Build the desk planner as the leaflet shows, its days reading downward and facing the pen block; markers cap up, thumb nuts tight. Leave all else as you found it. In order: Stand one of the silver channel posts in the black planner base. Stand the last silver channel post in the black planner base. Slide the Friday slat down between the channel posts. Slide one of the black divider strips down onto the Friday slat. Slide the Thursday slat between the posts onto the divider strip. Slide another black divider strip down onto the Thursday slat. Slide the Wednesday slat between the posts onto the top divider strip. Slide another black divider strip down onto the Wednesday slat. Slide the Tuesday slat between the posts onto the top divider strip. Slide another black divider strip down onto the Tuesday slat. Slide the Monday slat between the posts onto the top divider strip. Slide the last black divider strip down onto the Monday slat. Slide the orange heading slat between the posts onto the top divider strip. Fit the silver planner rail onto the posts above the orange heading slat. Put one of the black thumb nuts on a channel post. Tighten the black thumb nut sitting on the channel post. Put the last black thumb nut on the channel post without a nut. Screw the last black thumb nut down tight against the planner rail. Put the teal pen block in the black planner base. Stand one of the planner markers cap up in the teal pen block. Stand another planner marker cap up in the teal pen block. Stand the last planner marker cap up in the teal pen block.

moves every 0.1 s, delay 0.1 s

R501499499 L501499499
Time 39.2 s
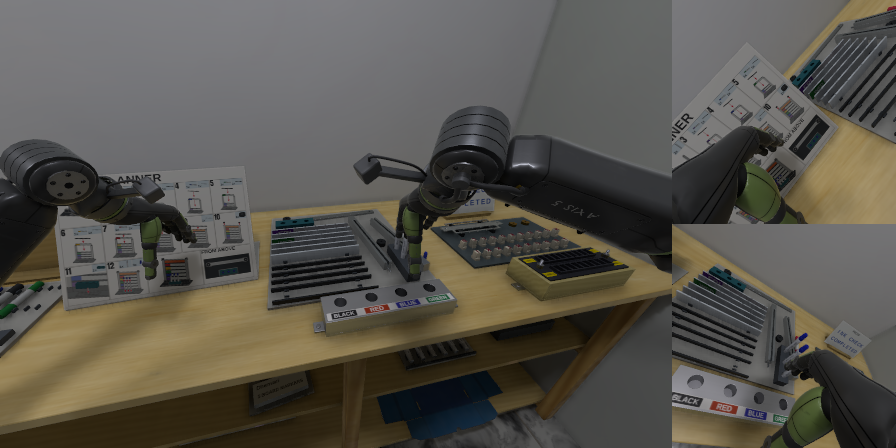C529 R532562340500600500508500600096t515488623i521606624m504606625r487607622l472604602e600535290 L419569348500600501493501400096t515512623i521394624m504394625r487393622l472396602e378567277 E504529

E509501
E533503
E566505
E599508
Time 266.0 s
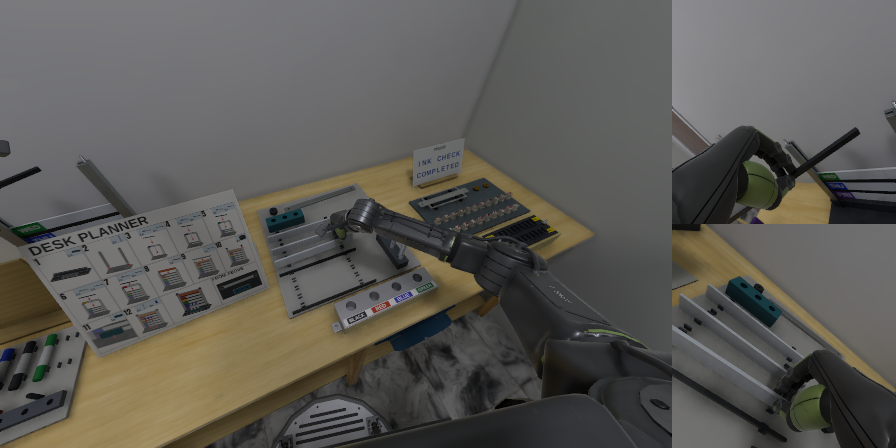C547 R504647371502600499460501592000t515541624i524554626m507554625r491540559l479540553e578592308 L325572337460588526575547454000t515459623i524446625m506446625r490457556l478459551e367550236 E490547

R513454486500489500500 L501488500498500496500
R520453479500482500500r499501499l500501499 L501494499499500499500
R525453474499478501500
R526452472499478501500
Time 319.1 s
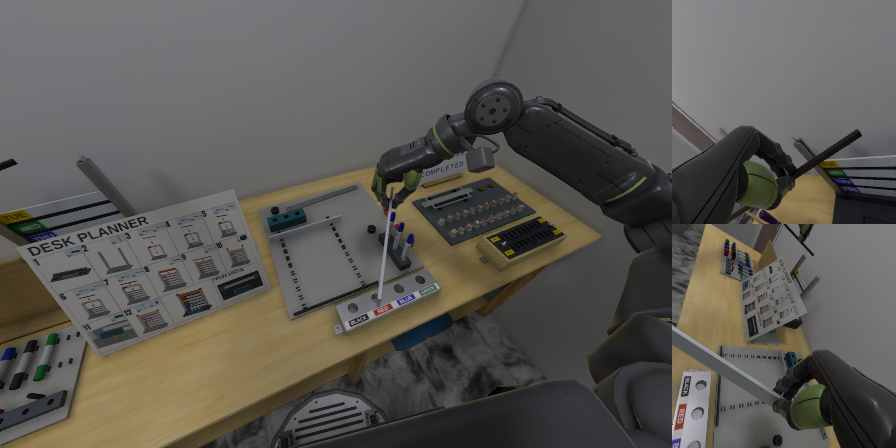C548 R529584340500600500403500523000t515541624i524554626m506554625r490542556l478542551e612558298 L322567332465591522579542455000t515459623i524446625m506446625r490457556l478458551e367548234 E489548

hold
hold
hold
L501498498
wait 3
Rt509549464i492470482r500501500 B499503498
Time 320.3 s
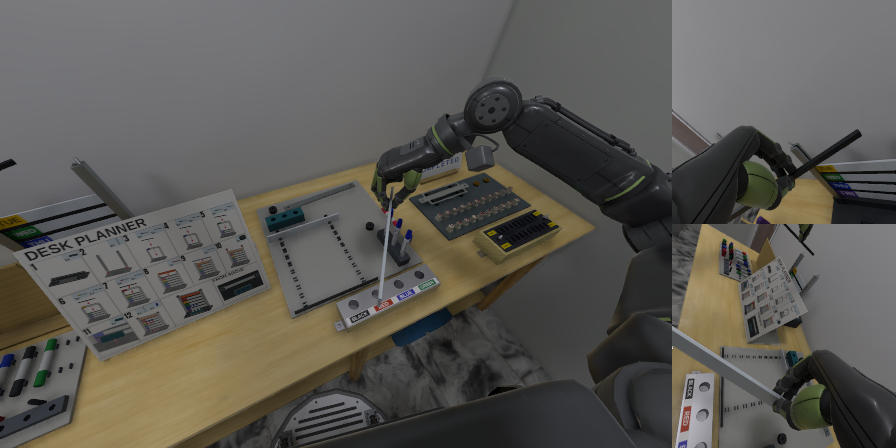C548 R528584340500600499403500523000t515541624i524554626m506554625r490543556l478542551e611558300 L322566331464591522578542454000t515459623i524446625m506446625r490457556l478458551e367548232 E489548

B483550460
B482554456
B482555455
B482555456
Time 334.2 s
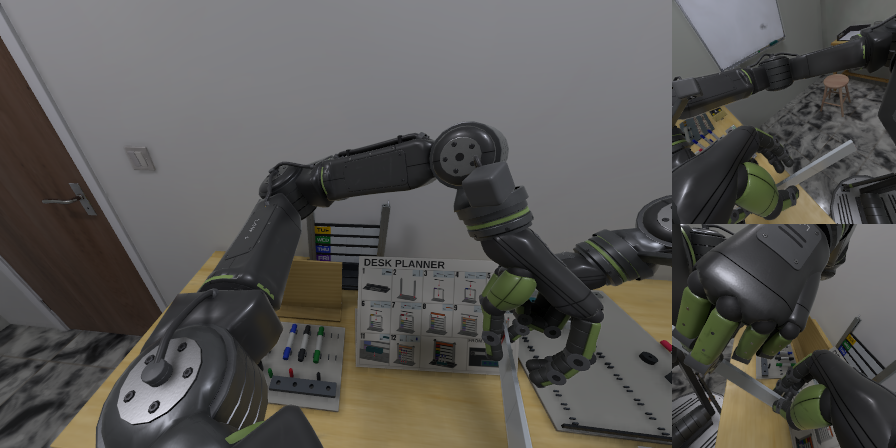C532 R562580304476593471417496555000t515541624i524554626m506554625r490543556l478542551e598559237 L548563285482594472414499551023t515472624i524434625m506434625r490460566l479461559e478546351 E552532

hold
hold
hold
hold
Rt508548467i491468480
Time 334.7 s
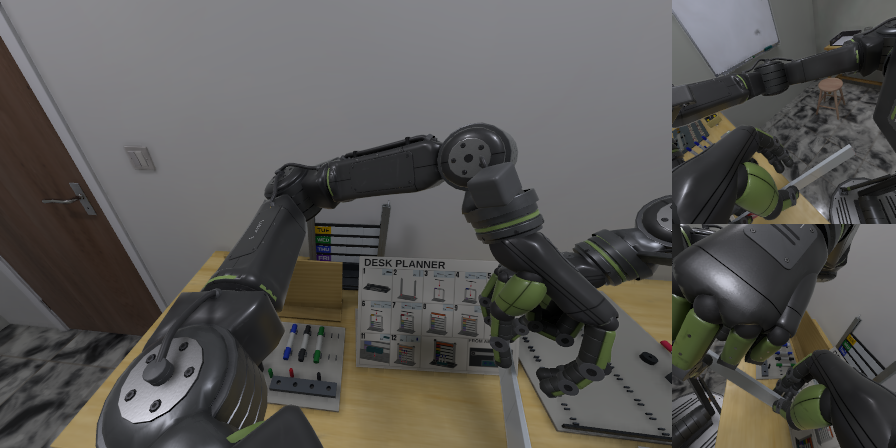C532 R562580304476593471417496555000t515541624i524554626m506554625r490543556l478542551e599559237 L549562283482594471415500553023t515472624i524434625m506434625r490460566l479461559e481546351 E552532

L500500498
R501499498
hold
hold
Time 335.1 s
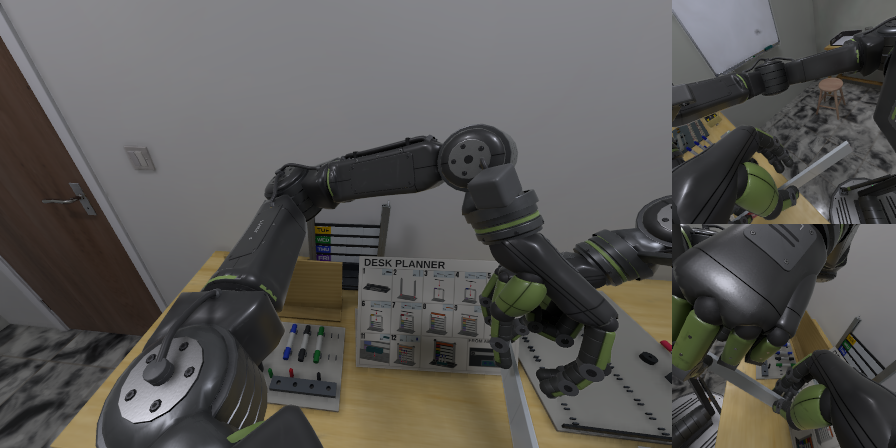C532 R562580304476593471417496555000t515541624i524553626m506554625r490543556l478542551e599559237 L549563283482594471415500553023t515472624i524434625m506434625r490460566l479461559e481546351 E552532

hold
L503503503501499501500
L505507506501498501500
R499499498 L504511504
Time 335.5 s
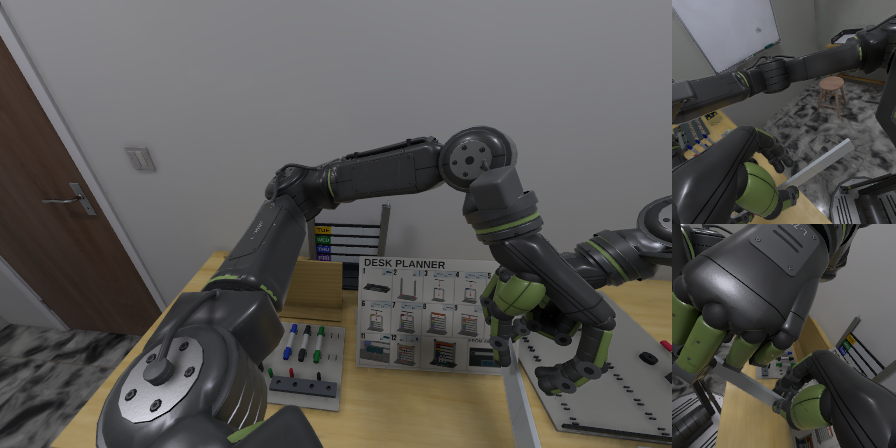C532 R563580304476593471417496555000t515541624i524553626m506554625r490543556l478542551e599559237 L550564285482594472415499552023t515472624i524434625m506434625r490460566l479461559e481546351 E552532

L502513501500499500500
L499513498
L498511496
L499506497
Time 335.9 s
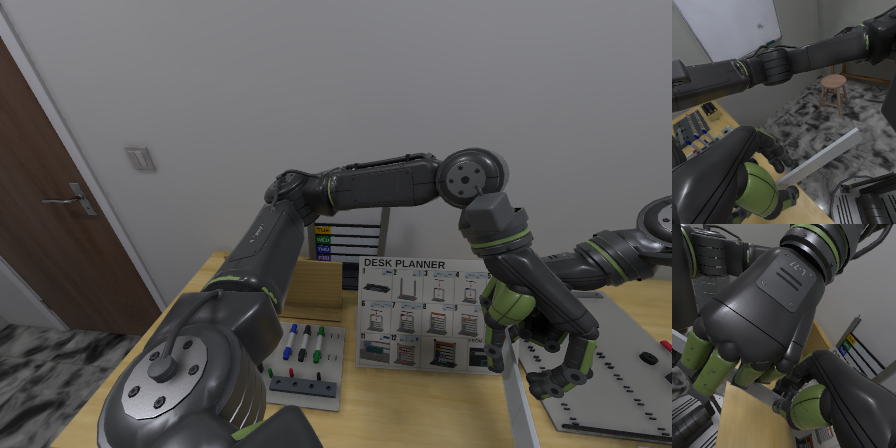C532 R562580304476593471417496555000t515541624i524553626m506554625r490543556l478542551e599559237 L550570285482594471414499551023t515472624i524434625m506434625r490460566l479461559e480549351 E552532

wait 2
L499499498
Lt500495500i500505500m500505500
hold
L500499498i500505500m500505500
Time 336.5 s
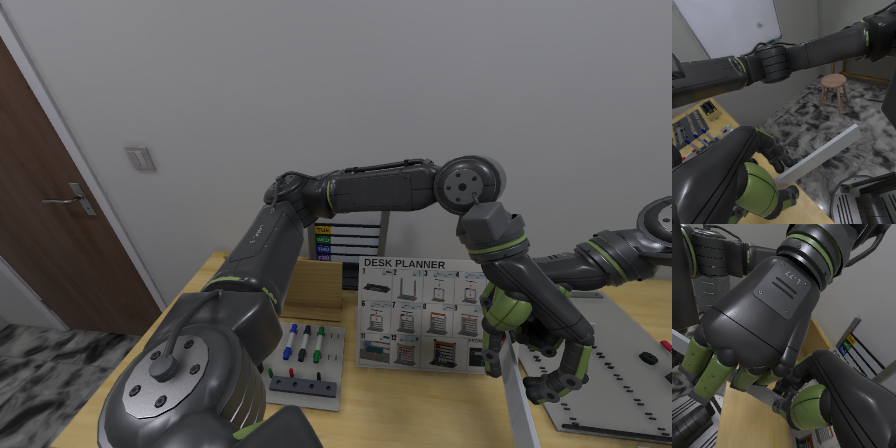C532 R563580304476593471417496555000t515541624i524553626m506554625r490543556l478542551e599559237 L550571285482594471414499551021t515471624i524435625m506435625r490460566l479461559e479550352 E552532

Lt500496500i500505500m500505500
Lt500496500i500505500m500505500
Lt500496500i500505500m500505500
Lt500496500i500506500m500505500
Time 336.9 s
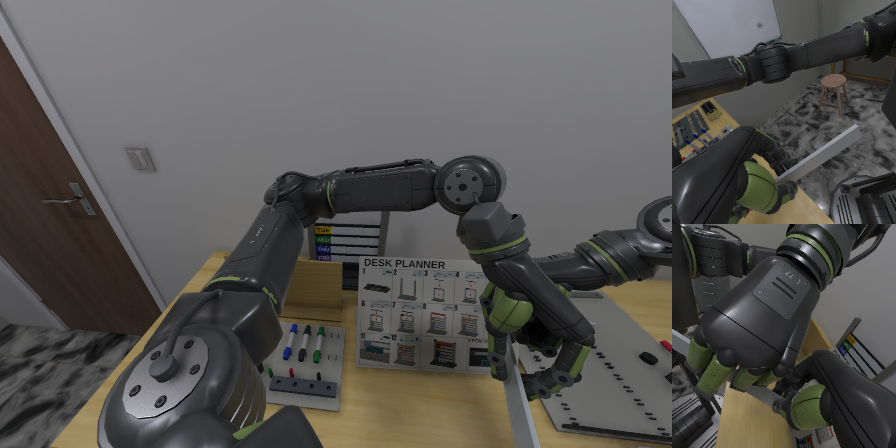C532 R562580304476593471417496555000t515541624i524553626m506554625r490543556l478542551e599559237 L550571285482594471414499551008t515465624i524442626m506442625r490460566l479461559e479550352 E552532

Lt500496500i500506500m500505500
Lt500499500i500502500m500501500
Lt501493498i499503498m500503498r500500499
Lt502486494i498506496m500506496r500500497l500500498
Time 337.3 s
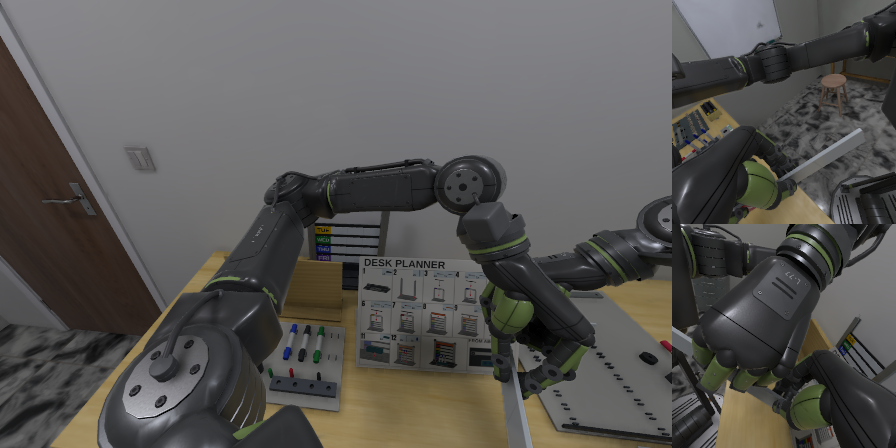C532 R562580304476593471417496555000t515541624i524553626m506554625r490543556l478542551e599559237 L550571285482594471414499551002t515464625i524446626m506446626r490460566l479461559e479550352 E552532

Lt502481492i498509496m499508495
Lt502483493r500500497l501500497
Lm499508496r500500497
Ll501499498
Lr500500497l500500498
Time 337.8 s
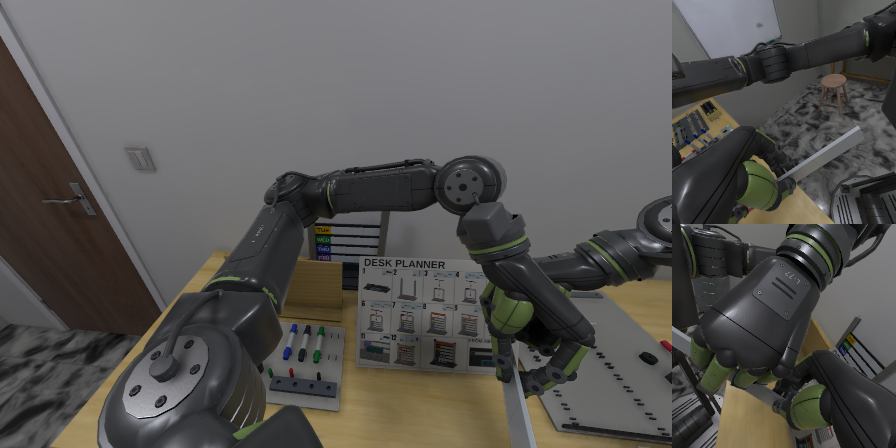C532 R562580304476593471417496555000t515541624i524553626m506554625r490543556l478542551e599559237 L550571285482594471414499551000t515461624i524447625m506446625r491460561l479461556e479550352 E552532

hold
Rt506538479i493475486m499480488 Lt503478491i497512495m499511495r500500497l500500498
Rt502514495i497491496m500493496 Lt506463479i494520490m498518489r499499498
Rt500499500i500501500m500501500 Lt509452466i493526485m498524484
Rt500497499i501503500m500503500 Lt509452465l500499499
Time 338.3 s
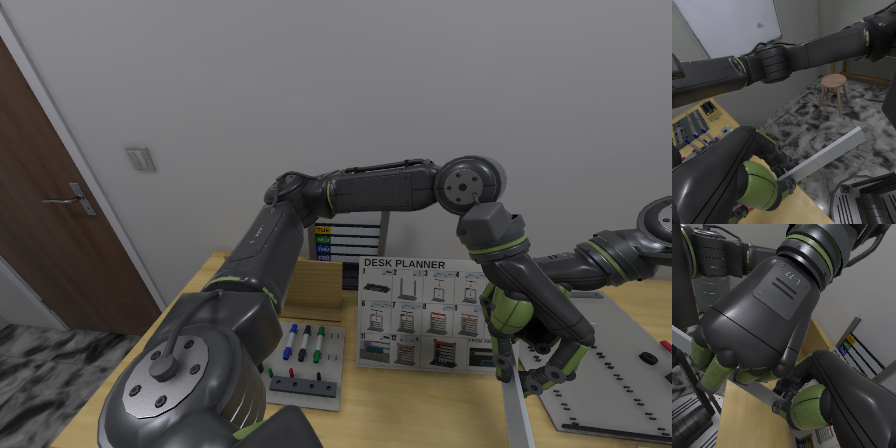C532 R562580304476592471417496555000t515539625i524554626m506554625r490543556l478542551e599559237 L550571285482594471414499551000t515461624i525448625m507447625r490460558l479460553e479550352 E552532

Rt500496499i501505500m500505500 Lt509452465i492526485m497525483r500499499
Rt500494499i500506499m500507500r500499502l500499504 Li493527484l500499499
Rt500495500r500498506l500499503 Lt509453466r500499499l500499499
Rt500498501i499501500m500501501r500500505l501498506
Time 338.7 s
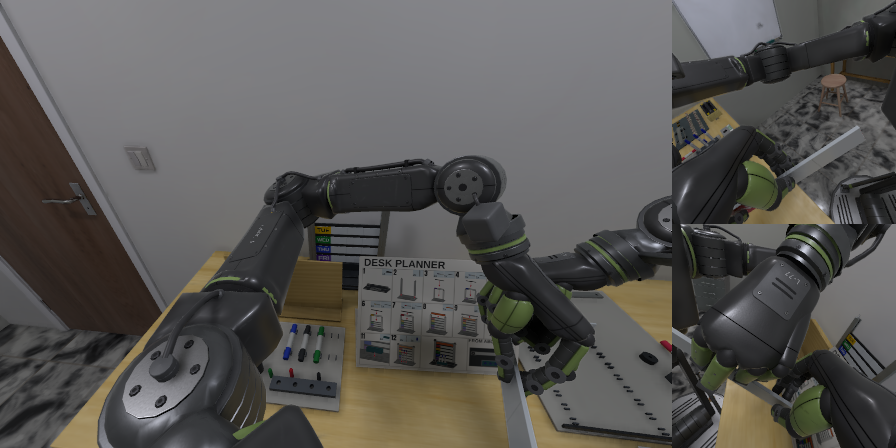C532 R562580304476592471417496555011t515534624i524560625m506561625r490542558l478541553e599559237 L550571285482594471414499551000t515460623i524447625m506447625r490459557l478459552e479550352 E552532

Rm500498500r500499503l500500503
Rt500501500r500500502l500500503 Lr500499499
Rt500501500r500500502l500500502
Rr500500502
R501498499r500500502
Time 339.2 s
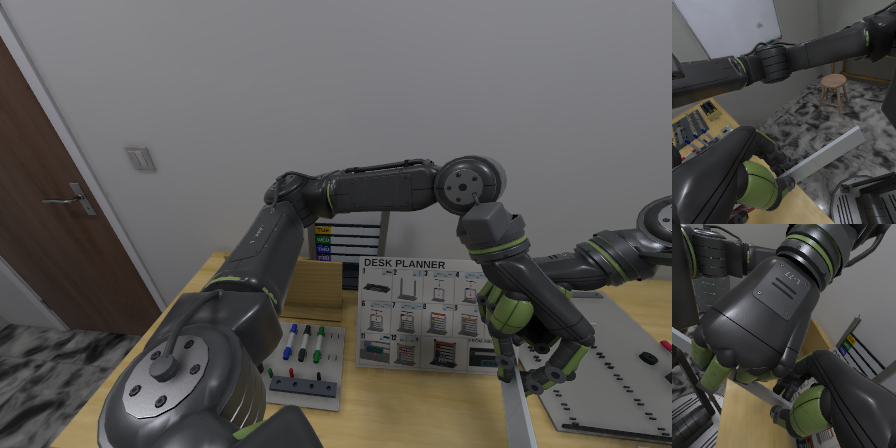C532 R562580304476592471417496555012t515533624i524560625m506560625r490541563l478540558e599559237 L550571285482594471414499551000t515460623i524447625m506447625r490458556l478458551e479550352 E552532

R504494503r500500502l501500501
R508490508r500500502
R515488510r500499501e489480514
R523489509l500499501e488475512
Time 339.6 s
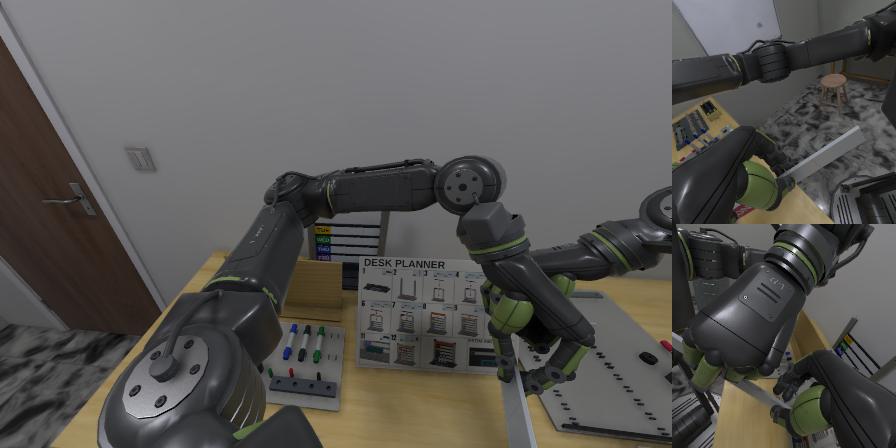C532 R565577307475592471417495555011t515534625i524560625m506560625r490541566l479540559e597557239 L550571285482594471414499551000t515460623i524447625m506447625r490457556l478458551e479550352 E552532

R534495503500503499500e493482507
R540506499500506498500e498493501 L500499499500499500500
R536523508501514495500 L499499505501497500500
R527538518501522493500 L496500514502494499500
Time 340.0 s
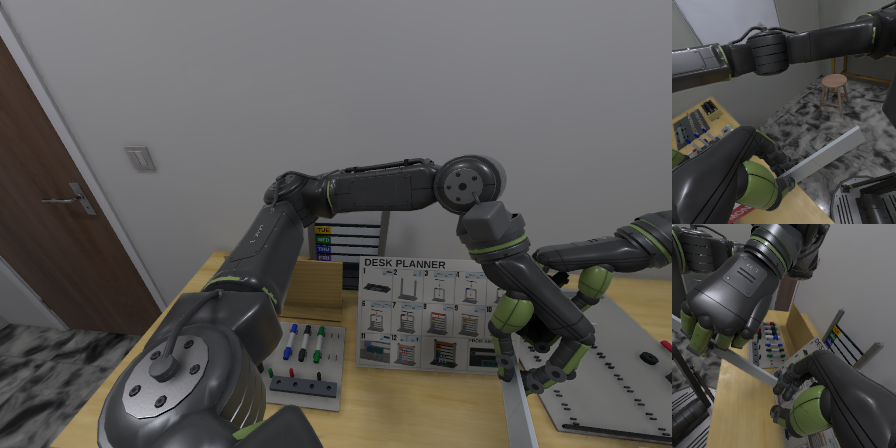C532 R580578310475593472421497561011t515534625i524560625m506560625r490540566l479539560e594550241 L550571286482594471414499550000t515460623i524447625m506447625r490457556l478458551e479550352 E552532

R520548519501527492500 L491501526504489499500
R517552514502529491500 L488501538505484498500e460499501
R514553499502529491500 L486501547506480498500
R511553485502529491500e528522453 L484502553507477498500
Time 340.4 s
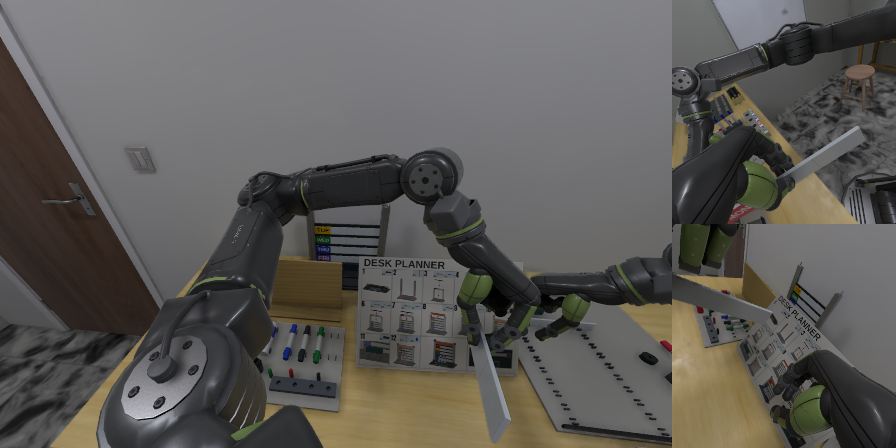C532 R590600317478596483451505587011t515534625i524560625m506560625r490540566l479539560e600559234 L547572300490596474405499533000t515460623i524447625m506447625r490457556l478458551e467550352 E552532

R508553475503529492500e525517452 L484503556507476497500
R504551471502528492500e519511454 L484503557508476497500
R495548471502526493500 L485502556508477498500
R486546472501525493500 L485502556507477498500
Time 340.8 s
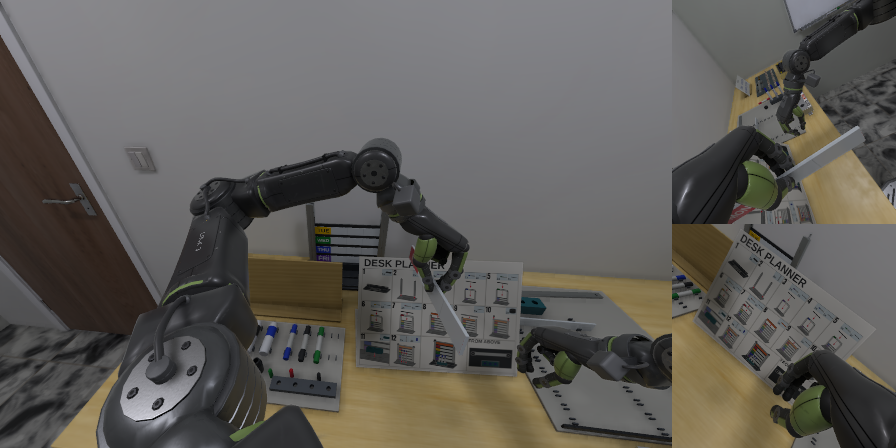C532 R593623308486599493492506599011t515534625i524560625m506560625r490540566l479539560e611566215 L540574326502598482400501497000t515460623i524447625m506447625r490457556l478458551e447552349 E552532

R476541474501524493500 L485502555507477498500
R468537476501524494500 L485503555507477498500
R467531479502522494500 L485503556508476497500
R470524483502518495500 L485503557508476497500
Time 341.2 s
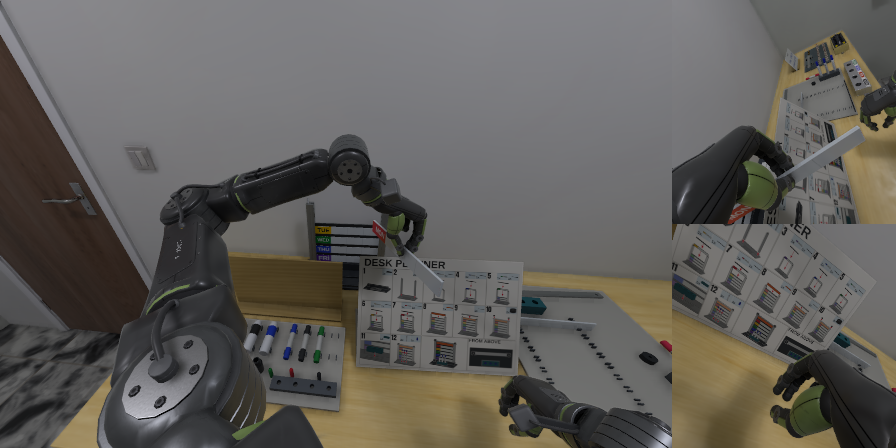C532 R582641297494600498528504596011t515534625i524560625m506560625r490540566l479539560e613572207 L534575351510599494407507463000t515460623i524447625m506447625r490457556l478458551e436554345 E552532

R477517487501514496500 L485503557508475498500
R484512491501510497500 L486502558508475498500
R491506495 L487503558508475497500
R497502497500502499500 L486503558508475497500
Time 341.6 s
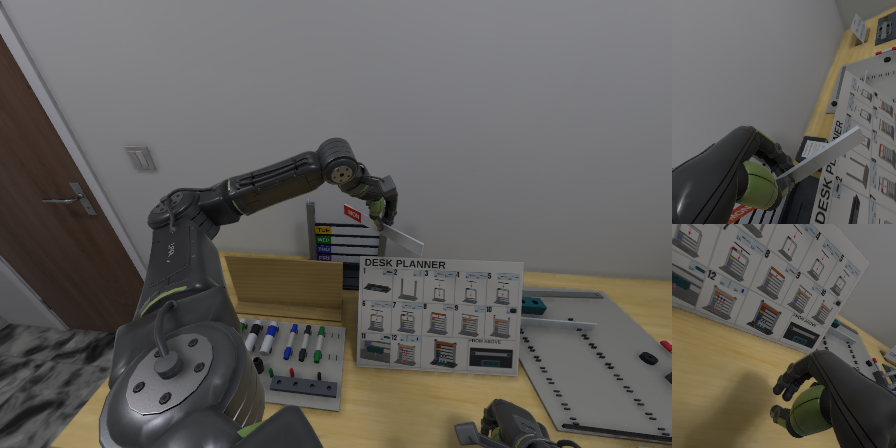C532 R573648292500600500545500589011t515534625i524560625m506560625r490540566l479539560e609584210 L528577378513599509428516433000t515460623i524447625m506447625r490457556l478458551e432556343 E552532

L486503557508475498500
L487502557509475498500e512500505
L487503557509476497500e515499507
L488502557508476497500e520500508
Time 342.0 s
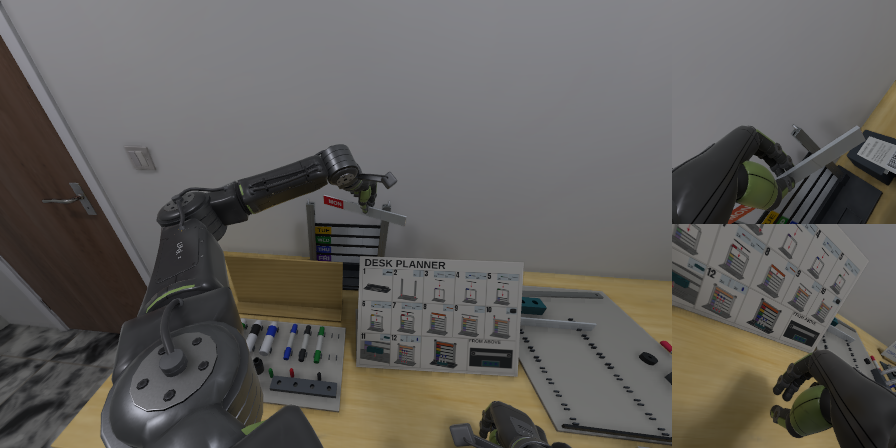C532 R573649292500600500546500589011t515534625i524560625m506560625r490540566l479539560e608585210 L521579404510596524458526413000t515460623i524447625m506447625r490457556l478459551e434556344 E552532

L489502551507478498500e523501510
L491501544507481498500e524501509
L494500533506486498500
L497500521504490499500
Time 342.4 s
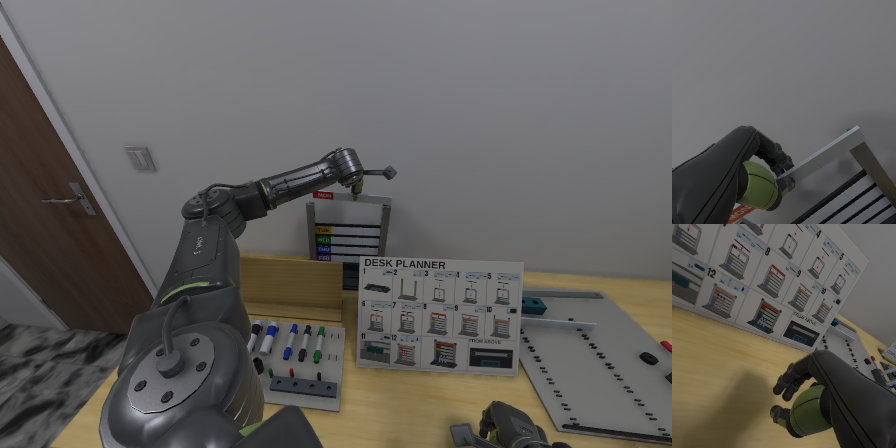C532 R573648292500600500546500589011t515534625i524560625m506560625r490540566l479539560e608585210 L515580427504593535488536407000t515460623i524447625m506447625r490457556l478459551e443556347 E552532

L499499510
L500498502501498500500
hold
L501498498
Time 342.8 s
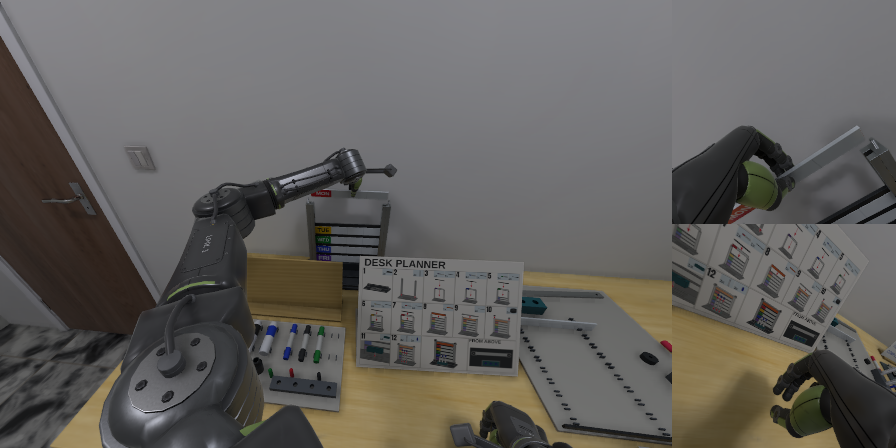C532 R573648292500600500546500589011t515534625i524560625m506560625r490540566l479539560e608585210 L514580431502593538494538408000t515460623i524447625m506447625r490457556l478459551e447556349 E552532

hold
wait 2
R499500499 L500497498
hold
hold
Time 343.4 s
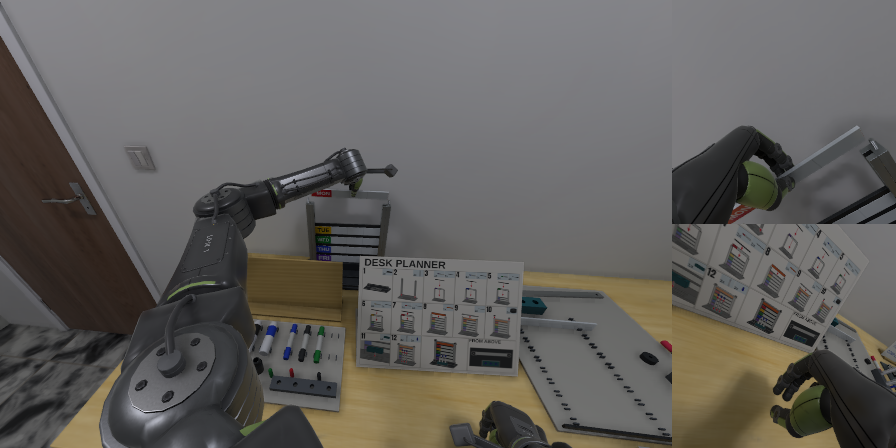C532 R573648292500600500546500589011t515534625i524560625m506560625r490540566l479539560e608585210 L514580432502593538494538408000t515460623i524447625m506447625r490457556l478459551e447556349 E552532

hold
L500500497505500500500
L499502495509500500500
L496505494512500500500
L496506493515500500500
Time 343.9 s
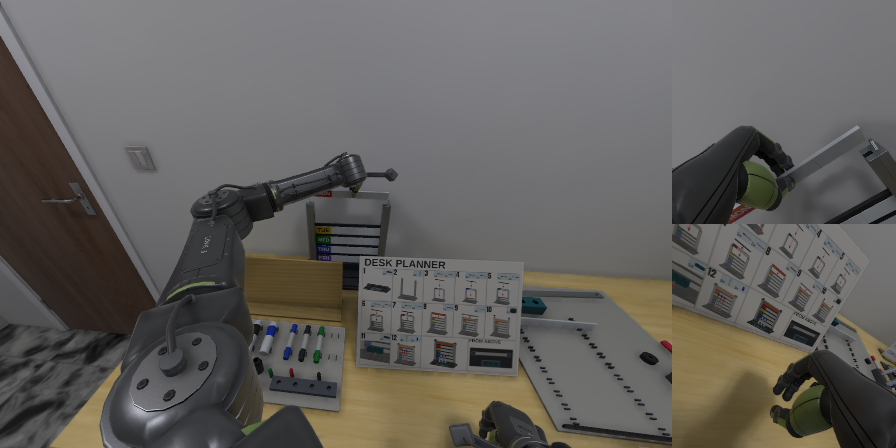C532 R573648292500600500546500589011t515534625i524560625m506560625r490540566l479539560e608585210 L514581431502590544494544410000t515460623i524447625m506447625r490457556l478459551e445557348 E552532

L497505493514500499500
L499503494511501499500
L499504496506500500500
L499505498
